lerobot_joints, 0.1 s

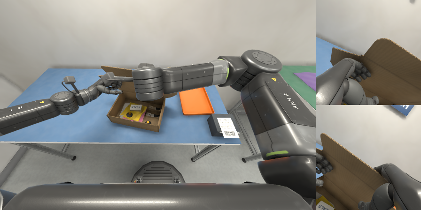R joints 94 12 -85 119 36 -100 102, 437 66 1078, 35 15 -93, 94 -1 35, 50, tips 15 14 125, 21 80 126, 4 79 125, -12 80 122, -27 82 109. L joints 78 77 -97 120 -10 -7 165, 473 196 1016, 22 -91 -36, -97 -24 0, 50, tips 15 -14 124, 20 -78 126, 4 -81 126, -13 -80 122, -28 -82 110. Torso joints 309. Base. Head 0 52. Camera 81 2 1391, 60 0 -80, 0 -100 0
{"right_j1.pos": 93.6, "right_j2.pos": 12.0, "right_j3.pos": -85.4, "right_j4.pos": 119.2, "right_j5.pos": 36.1, "right_j6.pos": -100.3, "right_j7.pos": 102.1, "right_grip.pos": 52, "right_thumb_x.pos": 14.8, "right_thumb_y.pos": 14.3, "right_thumb_z.pos": 124.6, "right_index_x.pos": 21.2, "right_index_y.pos": 80.0, "right_index_z.pos": 125.6, "right_middle_x.pos": 3.6, "right_middle_y.pos": 79.5, "right_middle_z.pos": 124.8, "right_ring_x.pos": -12.5, "right_ring_y.pos": 79.9, "right_ring_z.pos": 122.0, "right_little_x.pos": -27.1, "right_little_y.pos": 81.9, "right_little_z.pos": 108.8, "left_j1.pos": 77.9, "left_j2.pos": 77.5, "left_j3.pos": -97.5, "left_j4.pos": 119.5, "left_j5.pos": -9.7, "left_j6.pos": -6.6, "left_j7.pos": 165.3, "left_grip.pos": 52, "left_thumb_x.pos": 14.9, "left_thumb_y.pos": -14.3, "left_thumb_z.pos": 124.1, "left_index_x.pos": 20.3, "left_index_y.pos": -77.8, "left_index_z.pos": 125.9, "left_middle_x.pos": 3.9, "left_middle_y.pos": -80.5, "left_middle_z.pos": 126.2, "left_ring_x.pos": -12.8, "left_ring_y.pos": -79.8, "left_ring_z.pos": 121.8, "left_little_x.pos": -27.7, "left_little_y.pos": -81.7, "left_little_z.pos": 109.6, "t1.pos": 308.6, "forward.pos": 0.0, "left.pos": 0.0, "turn_left.pos": 0.0, "pan.pos": 0.0, "tilt.pos": 51.6}

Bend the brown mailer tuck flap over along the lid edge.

{"right_j1.pos": 93.5, "right_j2.pos": 12.0, "right_j3.pos": -85.5, "right_j4.pos": 119.1, "right_j5.pos": 36.3, "right_j6.pos": -100.2, "right_j7.pos": 102.0, "right_grip.pos": 49, "right_thumb_x.pos": 14.9, "right_thumb_y.pos": 13.6, "right_thumb_z.pos": 124.6, "right_index_x.pos": 20.2, "right_index_y.pos": 72.1, "right_index_z.pos": 124.5, "right_middle_x.pos": 3.6, "right_middle_y.pos": 79.5, "right_middle_z.pos": 124.8, "right_ring_x.pos": -12.5, "right_ring_y.pos": 79.8, "right_ring_z.pos": 122.0, "right_little_x.pos": -27.1, "right_little_y.pos": 82.0, "right_little_z.pos": 108.8, "left_j1.pos": 78.2, "left_j2.pos": 77.3, "left_j3.pos": -97.5, "left_j4.pos": 119.3, "left_j5.pos": -9.6, "left_j6.pos": -6.4, "left_j7.pos": 165.2, "left_grip.pos": 54, "left_thumb_x.pos": 15.0, "left_thumb_y.pos": -14.3, "left_thumb_z.pos": 124.1, "left_index_x.pos": 21.1, "left_index_y.pos": -81.2, "left_index_z.pos": 125.9, "left_middle_x.pos": 4.1, "left_middle_y.pos": -80.9, "left_middle_z.pos": 126.2, "left_ring_x.pos": -12.7, "left_ring_y.pos": -79.4, "left_ring_z.pos": 121.8, "left_little_x.pos": -27.7, "left_little_y.pos": -81.9, "left_little_z.pos": 109.6, "t1.pos": 308.5, "forward.pos": 0.0, "left.pos": 0.0, "turn_left.pos": 0.0, "pan.pos": 0.0, "tilt.pos": 51.6}
